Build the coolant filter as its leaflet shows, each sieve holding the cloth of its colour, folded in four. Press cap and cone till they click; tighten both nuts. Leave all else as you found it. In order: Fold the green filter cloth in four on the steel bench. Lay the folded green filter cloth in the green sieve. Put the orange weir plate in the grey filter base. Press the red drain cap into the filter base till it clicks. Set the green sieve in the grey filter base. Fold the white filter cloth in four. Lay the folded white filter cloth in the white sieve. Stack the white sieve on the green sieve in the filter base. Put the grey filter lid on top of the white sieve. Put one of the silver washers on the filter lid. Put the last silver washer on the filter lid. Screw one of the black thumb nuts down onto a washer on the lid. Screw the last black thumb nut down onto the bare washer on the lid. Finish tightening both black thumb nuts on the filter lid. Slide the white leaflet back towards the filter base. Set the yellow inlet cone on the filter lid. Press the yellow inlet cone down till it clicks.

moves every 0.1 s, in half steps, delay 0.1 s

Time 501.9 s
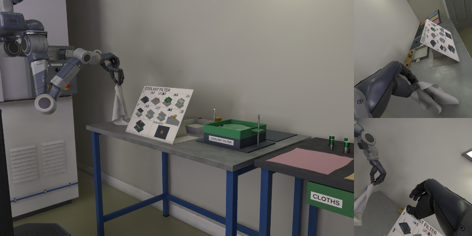C510 R407508718538571560538429560021t515529624i521565626m504565626r487565621l473568609e339549640 L402535788520598494407521530000t514461624i522449626m509446627r487453622l472451609e291486800

hold
hold
hold
hold
hold
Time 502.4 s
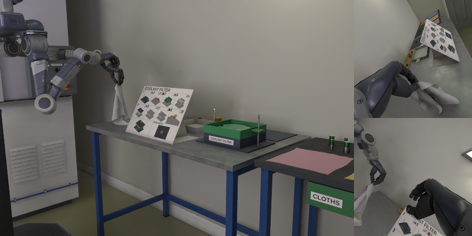C510 R407508718538571560538429560021t515529624i521565626m504565626r487565621l473568609e339549640 L402535788520598494407521530000t514461624i522449626m509446627r487453622l472451609e291486800

hold
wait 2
L496482499500492497500
L494466501499484492500
L492460501499482489500
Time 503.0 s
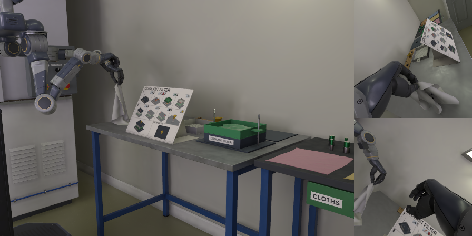C510 R407508718538571560538429560021t515529624i521565626m504565626r487565621l473568609e339549640 L402533788521598494406521527000t514461624i522449626m509446627r487453622l472451609e290485801

L492462501499482492500
L494462501499482492500
L494464501499482492500e485454506
L494464501498482490500
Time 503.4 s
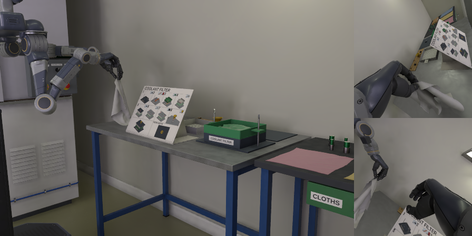C510 R407508718538571560538429560021t515529624i521565626m504565626r487565621l473568609e339549640 L402525789528596497405528514000t514461624i522449626m509446627r487453622l472451609e285479804

L494462498498482490500
L493462499499482492500
L493462499500482490500
L493462499500480490500
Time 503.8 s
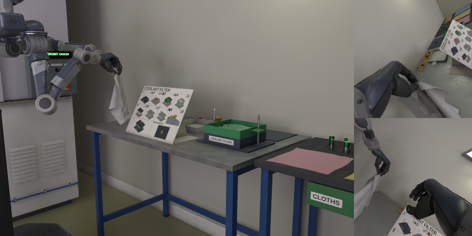C510 R407508718538571560538429560021t515529624i521565626m504565626r487565621l473568609e340550639 L401517789535594500406535501000t514461624i522449626m509446627r487453622l472451609e282467804

L493464499501480493500
L494464498501482493500
L494464498502482491500
L494464501502482488500
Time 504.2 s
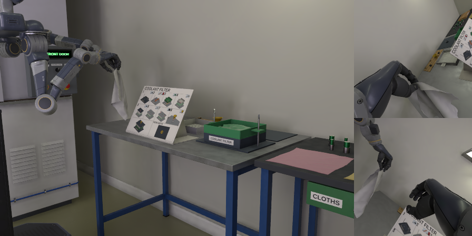C510 R407508718538571560538429560021t515529624i521565626m504565626r487565621l473568609e340550639 L400508789541591507410542487000t514461624i522449626m509446627r487453622l472451609e280457802

L493462502502482488500
L493462502502480491500e503496500
L496464499502482491500e505492497
L494464498502482491500
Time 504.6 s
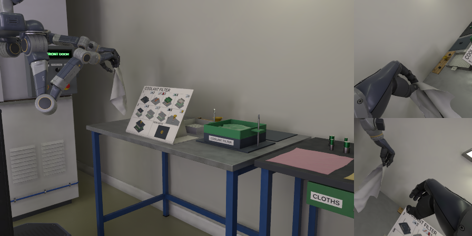C510 R407508718538571560538429560021t515529624i521565626m504565626r487565621l473568609e340549640 L400501790546588514416548476000t514461624i522449626m509446627r487453622l472451609e280458803

L496466499502482491500
L496478499
L496492499
hold
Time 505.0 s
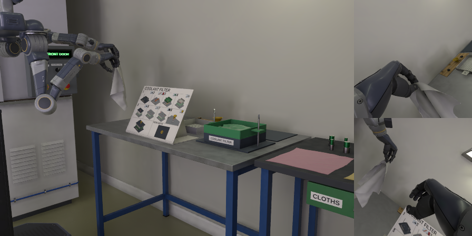C510 R407508718538571560538429560021t515529624i521565626m504565626r487565621l473568609e340549640 L399494790549585520422553468000t514461624i522449626m509446627r487453622l472451609e280457802

hold
hold
L498500499500498500500
hold
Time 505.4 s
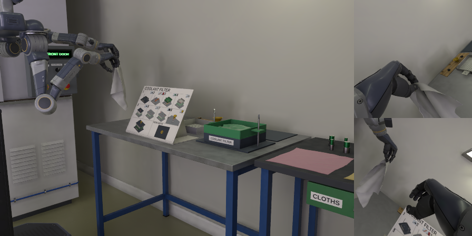C510 R407508718538571560538429560021t515529624i521565626m504565626r487565621l473568609e340549640 L399494790549585520421553468000t514461624i522449626m509446627r487453622l472451609e280457802

hold
hold
hold
hold
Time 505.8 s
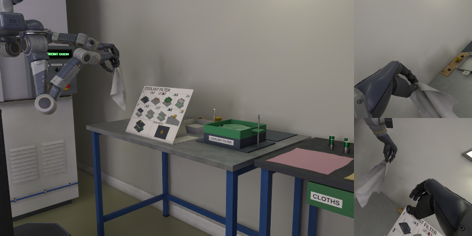C510 R407508718538571560538429560021t515529624i521565626m504565626r487565621l473568609e340549640 L399494790549585520422553467000t514461624i522449626m509446627r487453622l472451609e281457802

hold
hold
hold
hold
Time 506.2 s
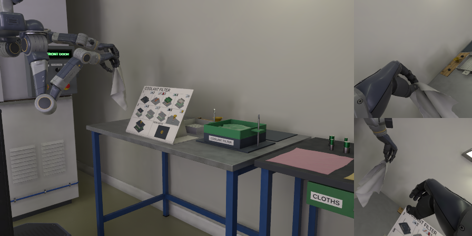C510 R407508718538571560538429560021t515529624i521565626m504565626r487565621l473568609e340549640 L399494790549585520422553467000t514461624i522449626m509446627r487453622l472451609e281457802

hold
hold
hold
hold
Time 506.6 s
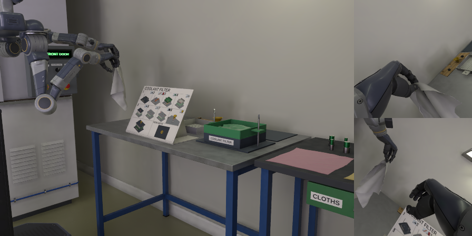C510 R407508718538571560538429560021t515529624i521565626m504565626r487565621l473568609e340549640 L399494790549585520422553467000t514461624i522449626m509446627r487453622l472451609e281457802

hold
hold
hold
hold
